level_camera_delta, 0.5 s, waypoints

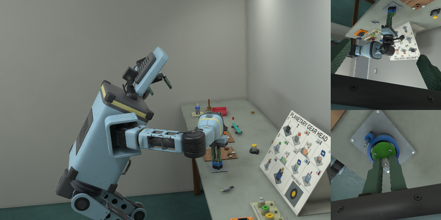R 190 787 1724, 0 100 0, 88 0 -47, 13. L -65 492 2051, 44 62 -65, 87 -11 48, 110. Base. Camera 1645, -2 29 96, 100 8 0

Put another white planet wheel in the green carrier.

R499499499500499500515 L500500500
